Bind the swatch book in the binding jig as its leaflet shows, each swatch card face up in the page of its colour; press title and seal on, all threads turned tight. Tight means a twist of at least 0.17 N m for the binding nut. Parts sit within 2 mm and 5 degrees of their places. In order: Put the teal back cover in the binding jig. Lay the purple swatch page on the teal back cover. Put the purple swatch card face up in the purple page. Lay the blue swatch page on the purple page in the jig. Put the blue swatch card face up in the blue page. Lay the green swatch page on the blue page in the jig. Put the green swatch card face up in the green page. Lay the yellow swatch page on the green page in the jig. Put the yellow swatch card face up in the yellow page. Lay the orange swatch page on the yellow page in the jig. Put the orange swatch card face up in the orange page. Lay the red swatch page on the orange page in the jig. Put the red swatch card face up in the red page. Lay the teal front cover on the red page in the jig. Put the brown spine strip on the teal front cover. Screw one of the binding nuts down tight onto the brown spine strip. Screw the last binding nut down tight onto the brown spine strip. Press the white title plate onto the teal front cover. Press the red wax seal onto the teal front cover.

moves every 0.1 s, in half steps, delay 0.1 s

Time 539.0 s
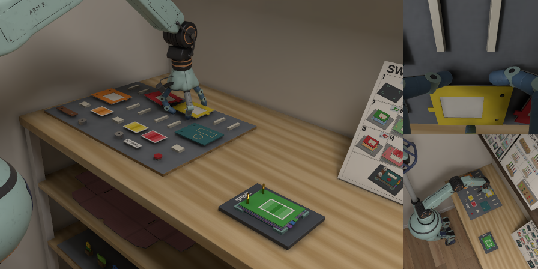C526 R490641569505600504470498595090t500465637i531518637m424544644e443528512

Rm507496502
Rm509495502
Rm511494503
Rm513493503
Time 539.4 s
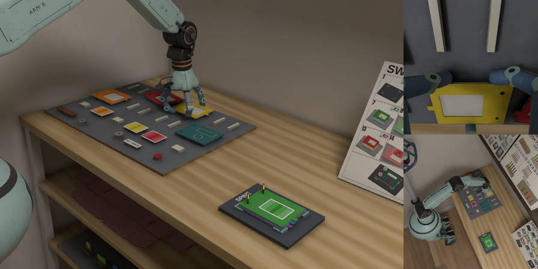C526 R490641569505600504470498595085t500465637i531517637m431540646e443528512

Rm515492504
Ri498501500m516491505
Rm514491505
Rm513490505
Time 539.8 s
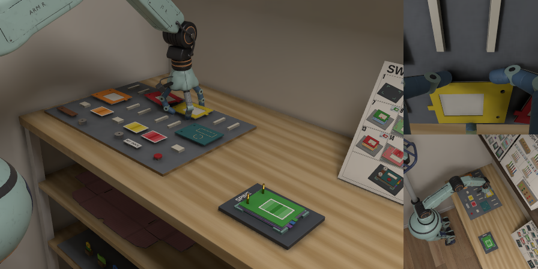C526 R490641569505600504470498595084t500464637i533516637m434539646e443528512

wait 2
R500496500
R500488500
R500480500
R500476500
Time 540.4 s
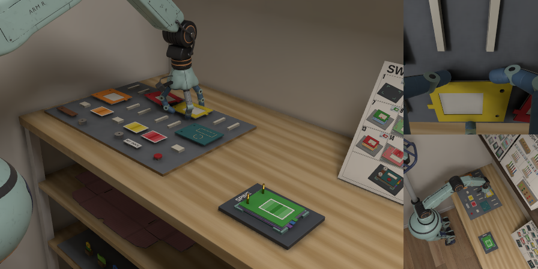C526 R490640569505600504470497595085t500463637i533516637m433538647e442527511

R500484500
hold
hold
R500496500
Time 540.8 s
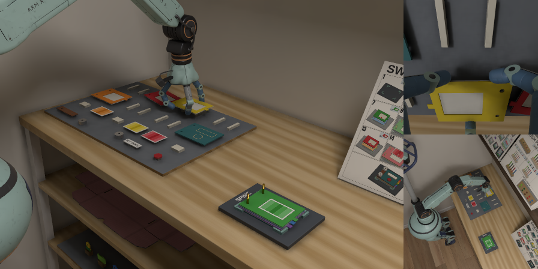C526 R490637569505600504470498595085t500463637i533516637m433538647e442525511

R500492500
R500486500
R501480498
R504464486
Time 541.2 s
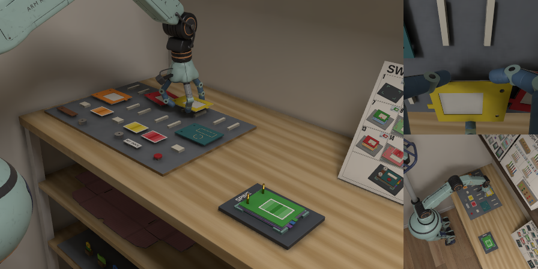C526 R490634569505600504470497595085t500463637i533516637m433538647e441524510

R510454470
R520464441
R529482415
R533492401
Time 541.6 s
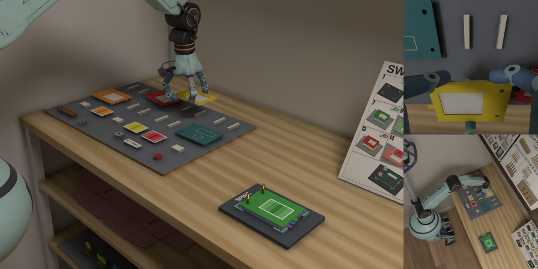C526 R493627560505600504470497595085t500463637i533516637m433538647e441516505

R534496397498502499500
R534500397
R534500397
R534500399
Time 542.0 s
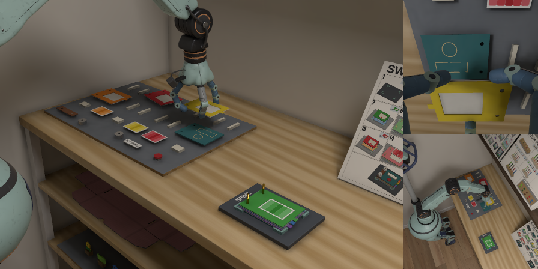C526 R501626537505600504470497596085t500463637i533516637m433538647e444509494

R534500399498502499500
R536500398
R535500395
R535500395
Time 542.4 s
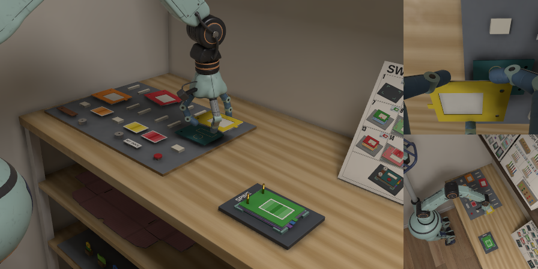C526 R509626515505600504471498596085t500463637i533516637m433538647e448505484

R534498397501502498500
R534500397
R534500399
R534500397498502499500
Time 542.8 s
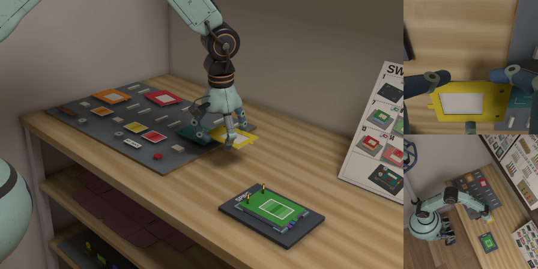C526 R517626492506600505472497596085t500463637i533516637m433538647e452503474

R534500399
R534500397
R536500398
R534500397
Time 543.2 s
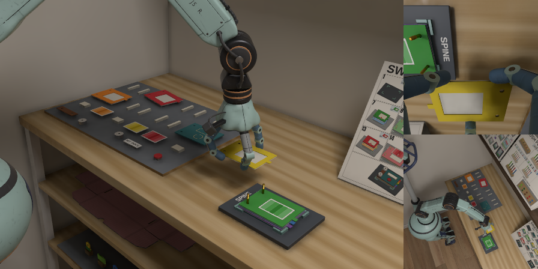C526 R524626470506600505473497596085t500463637i533516637m433538647e456504463

R534500399499502498500
R531500409
R526500420
R522500435
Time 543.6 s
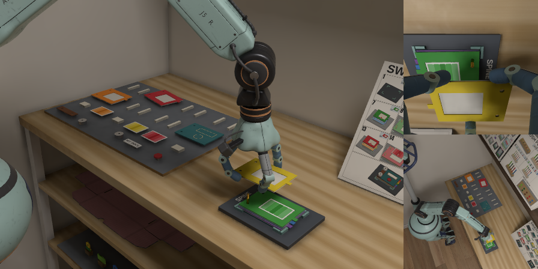C526 R532626449507600505473497596085t500463637i533516637m433538647e461507453

R514500454
R508500477
hold
hold
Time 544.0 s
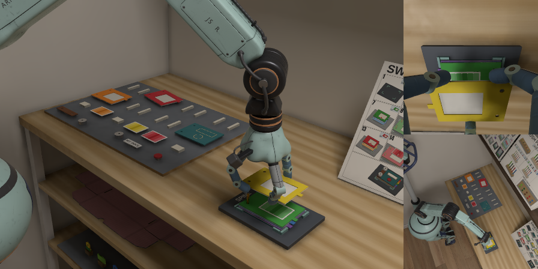C526 R535626441507600505473497596085t500463637i533516637m433538647e463509447

hold
R498500499500502500500
hold
hold
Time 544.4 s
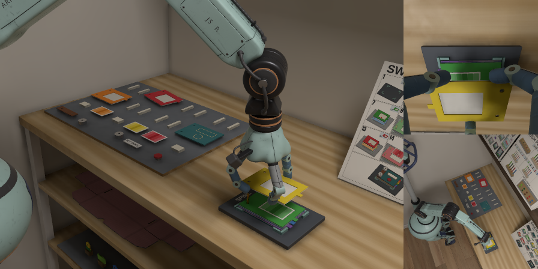C526 R534626441507600504474497597085t500463637i533516637m433538647e463509447

hold
R501512502
R503524503
R501526502
R501522502
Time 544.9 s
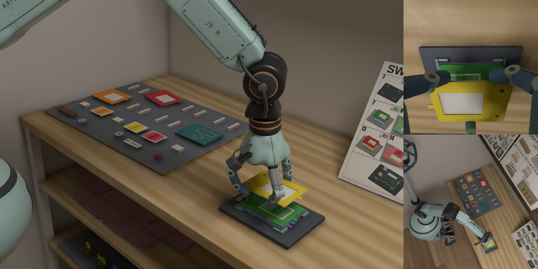C526 R535628441507600504474497597085t500463637i533516637m433538647e464511447

R500514500
R500504500
hold
hold
hold
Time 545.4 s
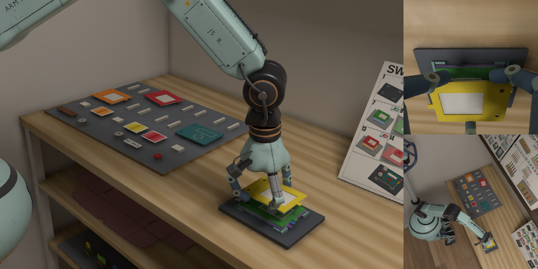C526 R535631442507600504474497597085t500463637i533516637m433538647e465512448

R499502498
R499504498
R499506498
R500508500
R500508500
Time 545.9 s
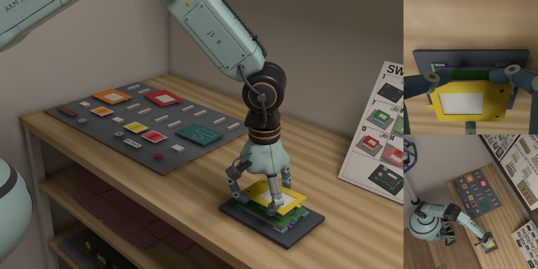C526 R535633441507600504474497597085t500463637i533516637m433538647e465513447

R502508501
R500512500
R500518500
R500520500
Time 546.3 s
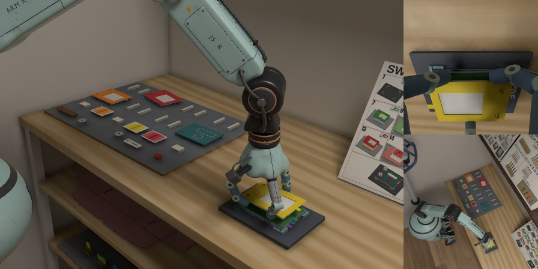C526 R535635441507600504474497597085t500463637i533516637m433538647e466514447

R500520500
R498514499
R498508499
hold
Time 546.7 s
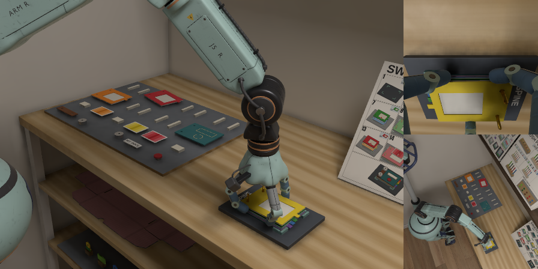C526 R534639441507600505474497597085t500463637i533516637m433538647e467516447

hold
R501500498
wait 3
Rm493504498
Rm491505497
Rm490506496
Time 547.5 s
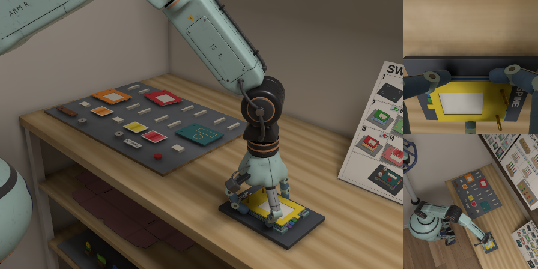C526 R534639441507600505474497597085t500463637i533516637m432539647e467516447

Rm491505496
Rm497502499
Rm501499501
hold
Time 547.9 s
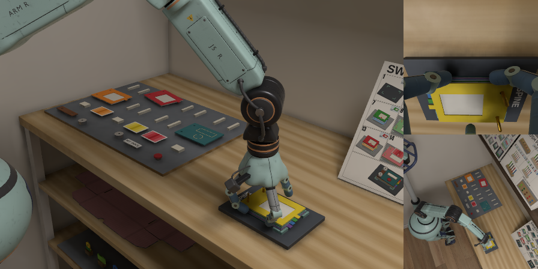C526 R534639441507600504474497597091t500464637i531517637m423544644e467516447

Rm503498501
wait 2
R498498499
R497494497
R497486497
R498482499
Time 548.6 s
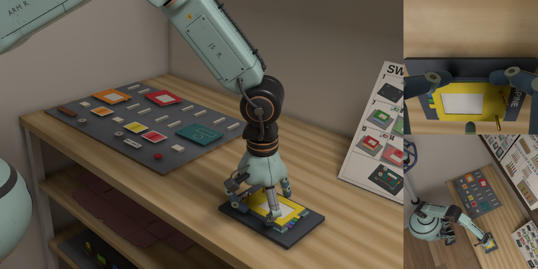C526 R534638440507600505474497597089t500464637i531518637m425543645e467516447

R500484500m499501500
R500488500
hold
R500498500
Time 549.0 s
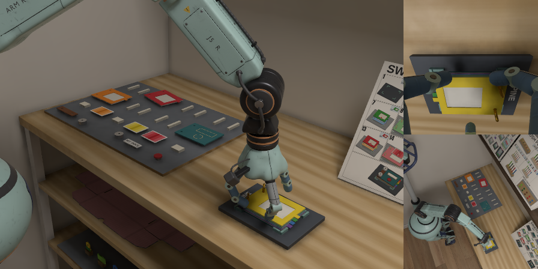C526 R534635440507600504474498597090t500464637i530518637m424543644e466514447

hold
hold
R500482500t500497504i503502504m515492502
R497464503
R484460522499504502500m513493501
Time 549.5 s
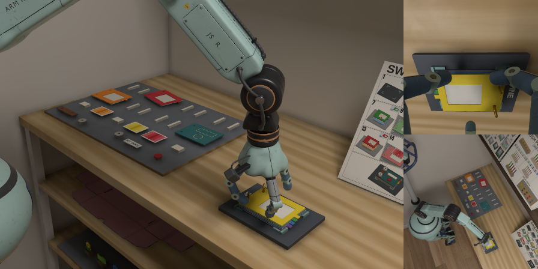C526 R534632440507600505474497597087t500463639i532519638m431540646e465513447

R467466545499506502500m510494500
R451478565499508502500m510494500
R439492581499510502500m510494500
R435500586499512504500m510494500
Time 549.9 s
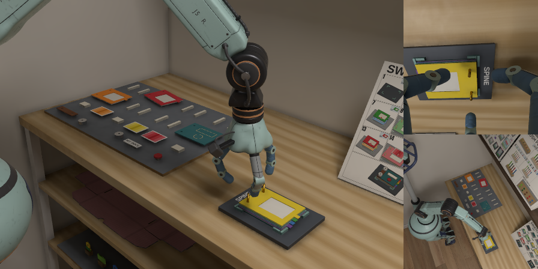C526 R525626451507600504479498598078t500461641i534520641m445532647e459505452

R435500588501512504500m510494500
R437500587501512502500m510494500
R435502586499512502500m510494499
R435502588499510504500m510494495
